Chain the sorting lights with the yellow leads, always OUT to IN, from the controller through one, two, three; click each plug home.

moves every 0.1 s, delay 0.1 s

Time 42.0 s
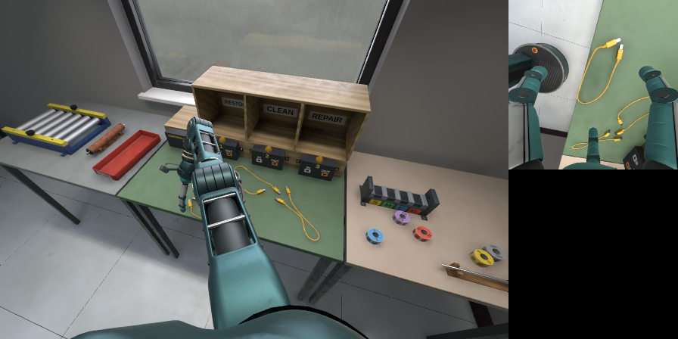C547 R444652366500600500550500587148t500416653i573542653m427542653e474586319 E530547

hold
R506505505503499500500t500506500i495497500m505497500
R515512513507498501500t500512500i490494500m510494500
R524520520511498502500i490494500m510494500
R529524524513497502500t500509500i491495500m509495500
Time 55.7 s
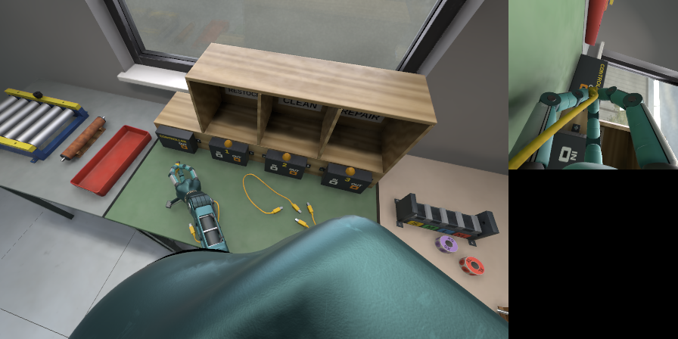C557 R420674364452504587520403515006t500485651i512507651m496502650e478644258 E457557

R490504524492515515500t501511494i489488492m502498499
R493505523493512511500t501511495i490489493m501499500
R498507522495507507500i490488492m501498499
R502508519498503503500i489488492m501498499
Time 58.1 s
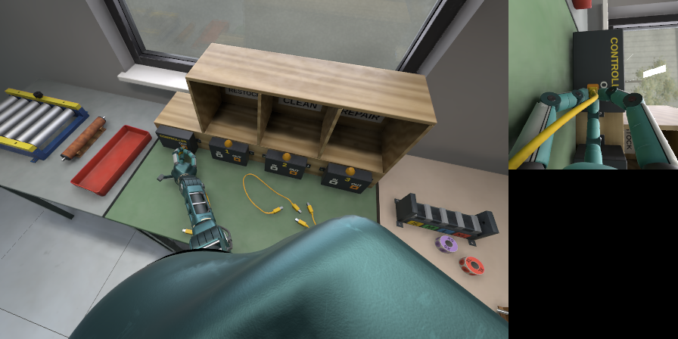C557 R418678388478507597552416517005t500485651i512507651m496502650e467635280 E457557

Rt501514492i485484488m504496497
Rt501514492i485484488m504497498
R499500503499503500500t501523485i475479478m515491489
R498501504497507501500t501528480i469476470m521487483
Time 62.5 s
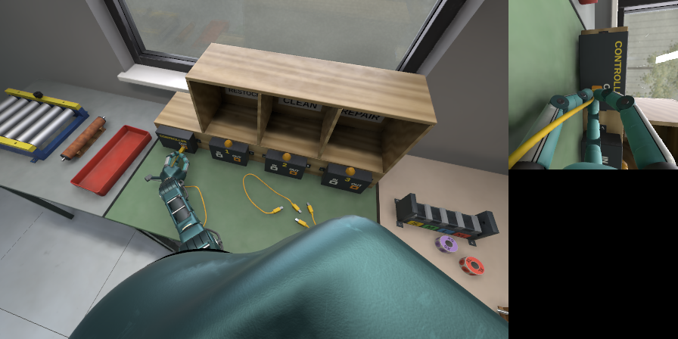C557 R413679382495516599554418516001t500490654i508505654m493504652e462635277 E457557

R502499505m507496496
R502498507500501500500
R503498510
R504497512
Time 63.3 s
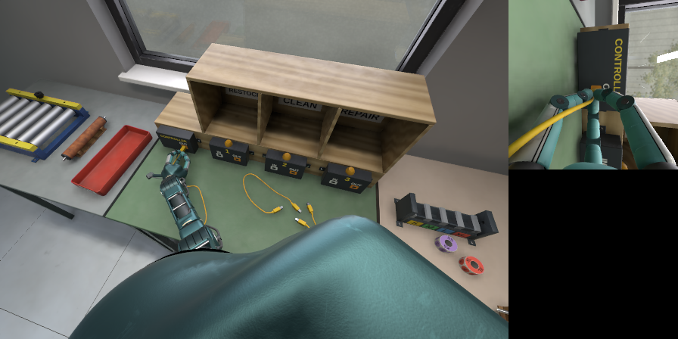C557 R414678385496517598554417517001t500490654i508505654m493504652e462634280 E457557

R504496518
hold
R504497518
hold
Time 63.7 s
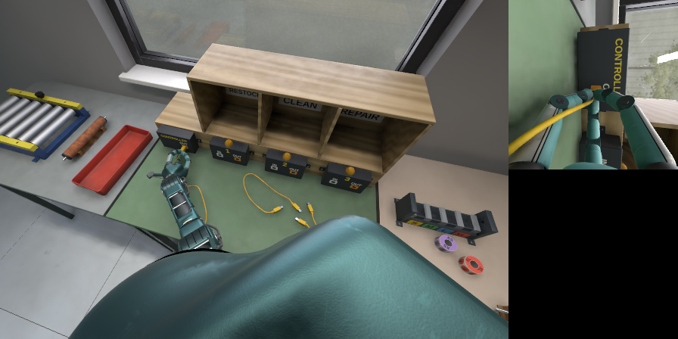C557 R415678386495518598554417517001t500490654i508504654m493504652e462634281 E457557

hold
hold
R502497515t500512494i488493493m509495495
R501497511t500513494i487492493m510494495
R501498509t500514493i486492492m511494494
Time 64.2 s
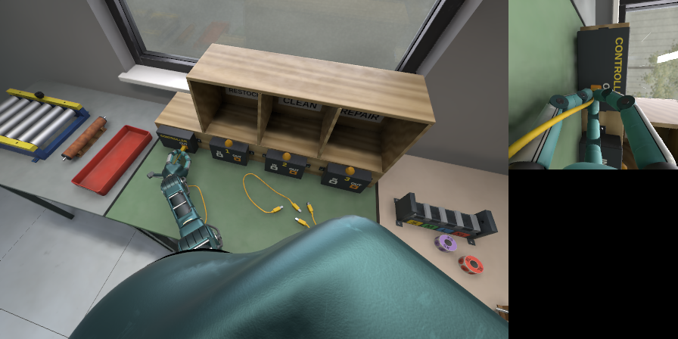C557 R415678386496517598554417517001t500490654i508504653m493504652e462634281 E457557

R501498506t500515492i485491491m512493493
R500499504t500516492i484491490m513492492
R500499502t500513494i486492493m510494495
Rt500510495i490494495m507496497
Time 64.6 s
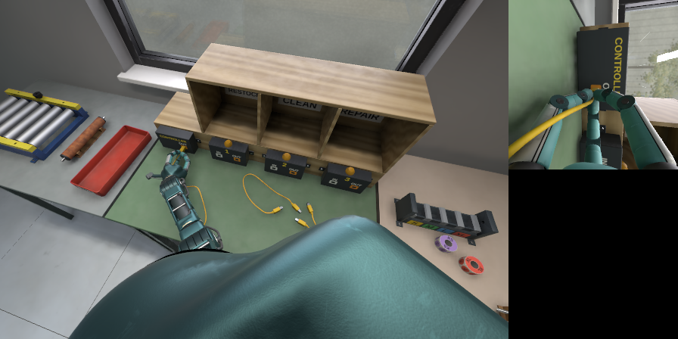C557 R414678384496517598554417516001t500490654i508504653m493504651e462635278 E457557

R500499502
hold
hold
R500499503499500500500t500510495
R500499503498500501500t500505496i495497496m502499498
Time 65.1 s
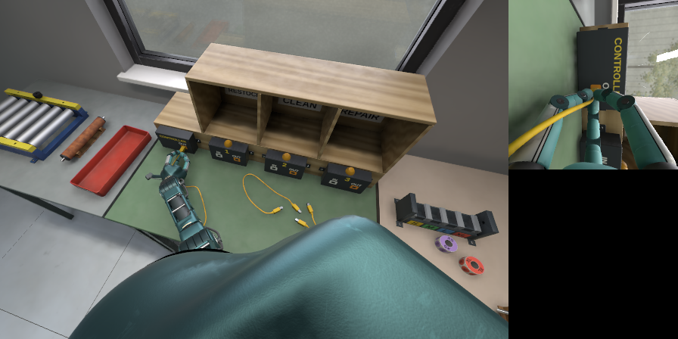C557 R414678384496517598554418516001t500490654i508504653m493504652e462635278 E457557

R501499503498500501500t500496498i504502499m494503500
R501499503498500500500t500489498i510506499m489506501
R501499502498500500500t500488499i511507500m488507502
R503499498t500498500i503502500m497502501
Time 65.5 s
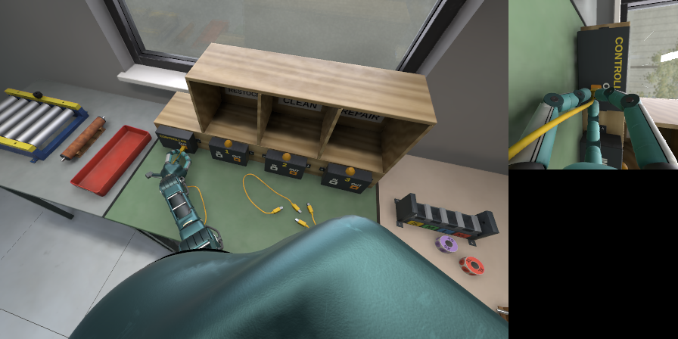C557 R415678384496520598555418519014t500484652i512507652m487507652e462635278 E457557

R506499493499500501500t500498500i503502500m497502500
R509498490t500497500i504502500m496502500
R511496488
R512493486
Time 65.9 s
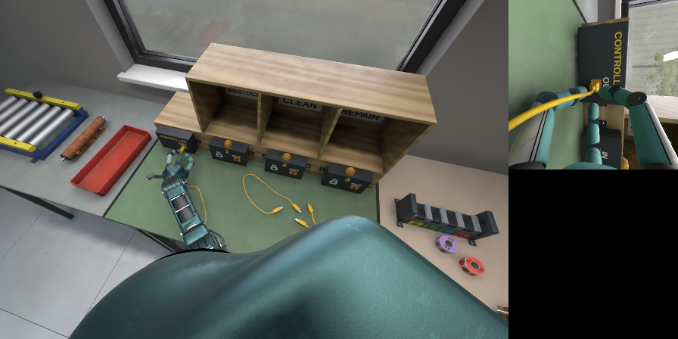C557 R417677381496521598555419520025t500479652i518510652m482510652e464637275 E457557

R512488485
R511483484501498498500t500499500
R510482482503494495500
R509485480505491493500
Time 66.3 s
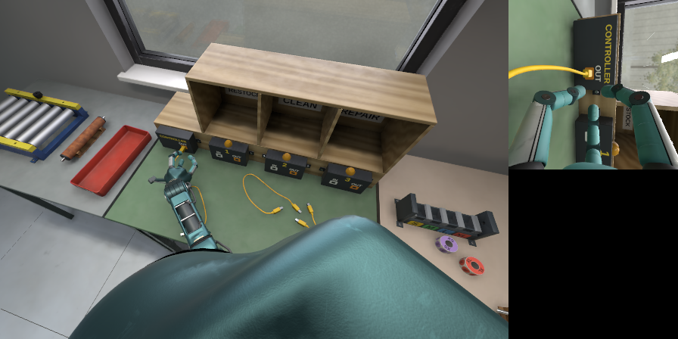C557 R422671374494521598553418521030t500477652i520512652m480512653e470641267 E457557

R508492477508486490500
R508498475510482487500
R508501473510480485500
R507502473511479484500
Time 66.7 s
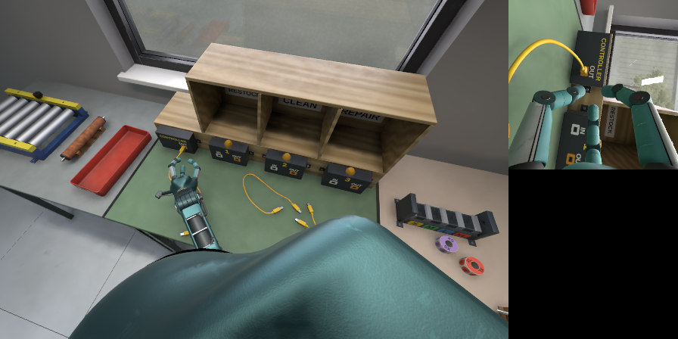C557 R425668364474512596534408521031t500476652i520512652m480512653e478645256 E457557

R507503473511479484500
R507503473511479484500
R507502473511478484500
R507502474511478484500
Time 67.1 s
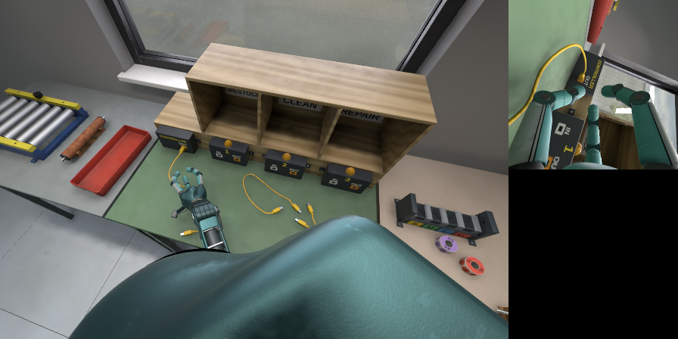C557 R428669352448507585506401512031t500476652i520512652m480512653e485646245 E457557

R507503475511479484500
R507504475511479484500
R507503475511479483500
R507502476511479483500
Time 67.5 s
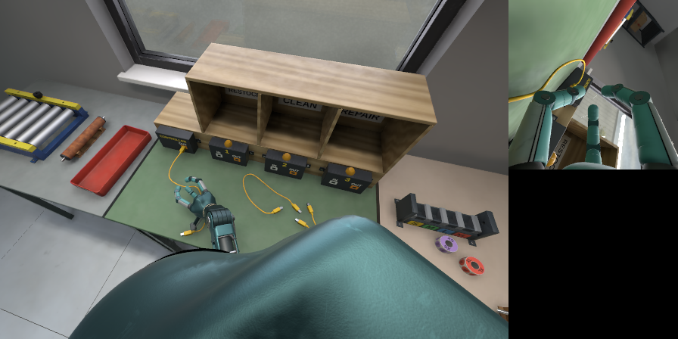C557 R430670342428509569484401496031t500476652i520512652m480512653e487646238 E457557

R507503476511479484500
R507503476511479484500
R506503476511479483500
R506503476511479483500
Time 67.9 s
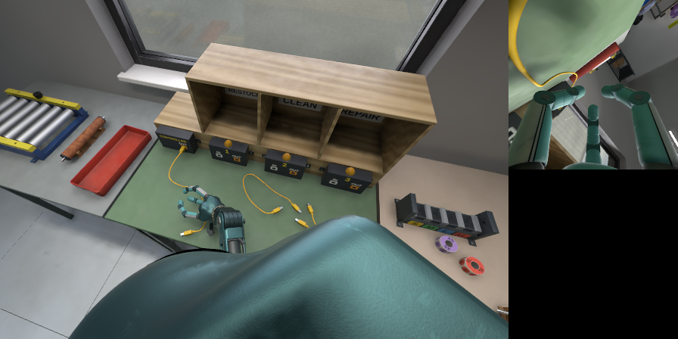C557 R433672331413520546465410473031t500476652i520512652m480512653e487646234 E457557

R506503477511479484500
R505503478511479484500
R504503480511479485500
R504503481512478485500
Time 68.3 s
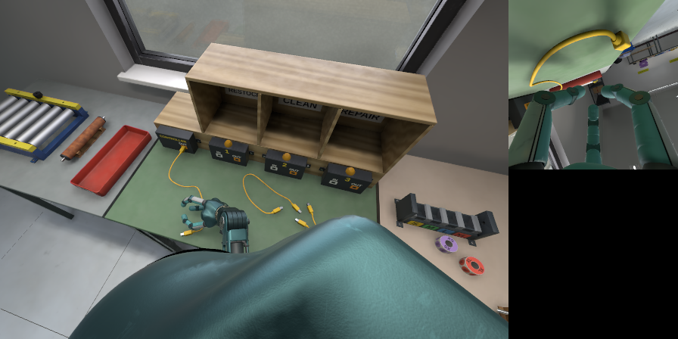C557 R436673320409536522458427447031t500476652i520512652m480512653e487646232 E457557

R504503482512479485500
R504503483511480486500
R503504484510481487500
R502503486509483489500
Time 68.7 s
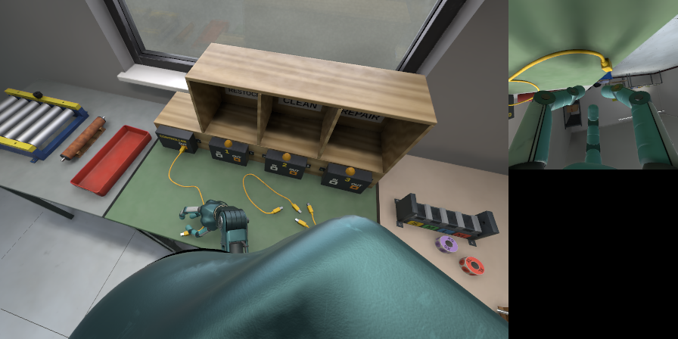C557 R438675311417555501466449421031t500476652i520512652m480512653e487646232 E457557

R502502488508486491500
R502502491506489492500
R501501495503493495500
hold
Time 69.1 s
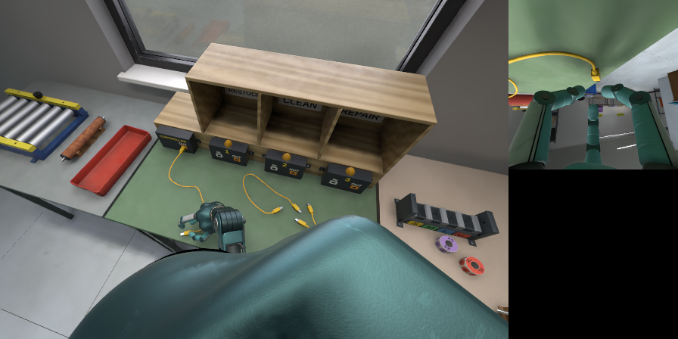C557 R439677306426566492476462411031t500476652i520512652m480512653e488646231 E457557

hold
hold
R496509499501497500500
R493518498501494500500t500503500i498499500m503498500
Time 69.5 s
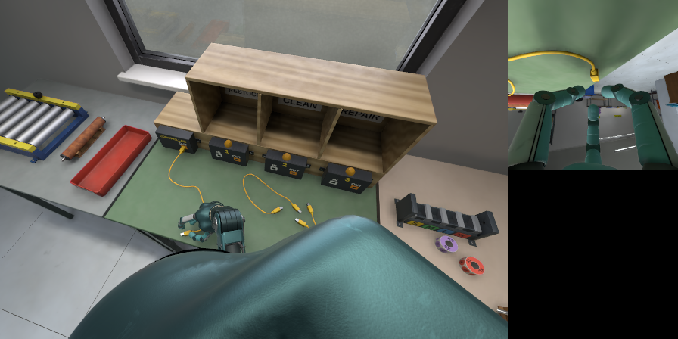C557 R439677306426567491477463410031t500476652i520512652m480512653e488646231 E457557

R493520498500494500500t500502499i498499499m503498499
R495517499500496500500t500506498i493496497m508495497
R497512500500497500500t500504500i497498500m503498500
R499507500i498499501m503498501
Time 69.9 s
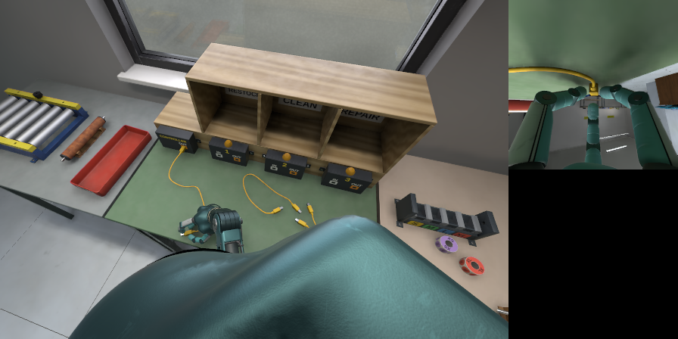C557 R436685305427567485485463408021t500480651i517510651m484509651e488646232 E457557

Rt500502502i499500502m501499502
R500502499t500503501i497498501m503498501
Rt500504501m505497500
Rt500499500i500500499m505497499
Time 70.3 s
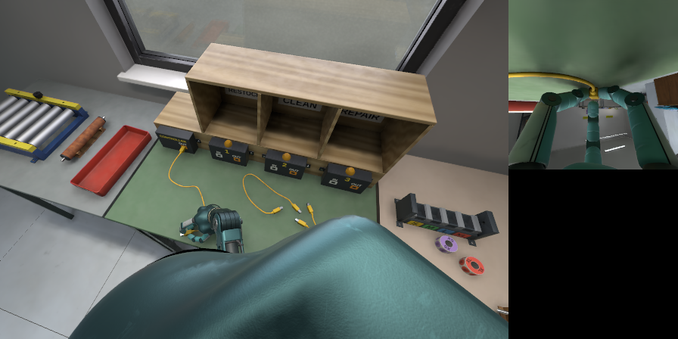C557 R436686305427567485485463408017t500484652i515509652m486508653e488646233 E457557

Rt500499500i501500500m505497500
Rm505497500
R500501499m502499500
Rt500505498i493496497m507496496
hold
